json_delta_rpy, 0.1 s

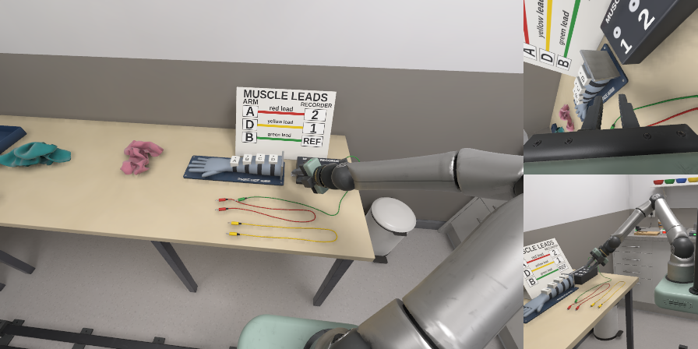R 573 84 120, 57 51 -65, -37 -54 -75, 24. Base. Head 6 47. Camera 12 157 717, 68 7 -73, 10 -99 0

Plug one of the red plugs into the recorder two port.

{"arm": {"position": {"x": -2.4, "y": 12.1, "z": -0.7}, "rotation": {"roll": 2.7, "pitch": 2.6, "yaw": -0.1}, "grip": 0.23}}
